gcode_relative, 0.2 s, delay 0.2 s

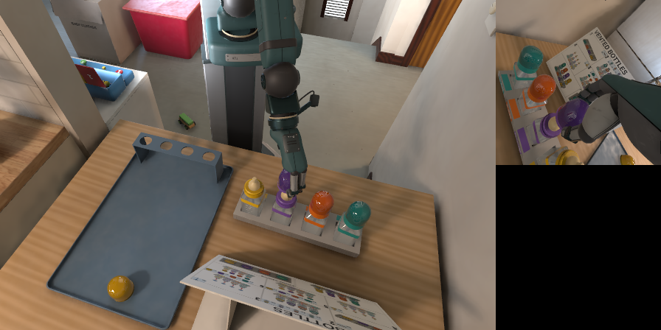R 614 50 214, -1 0 -100, 100 6 -1, 47, tips 15 16 124, 21 78 125, 4 78 125. Base. Camera 1001 -118 812, -59 10 -80, 14 99 2

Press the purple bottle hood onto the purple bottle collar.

G91 G1 X0.0 Y0.0 Z0.0 A0.0 B0.0 C0.0 S32.2
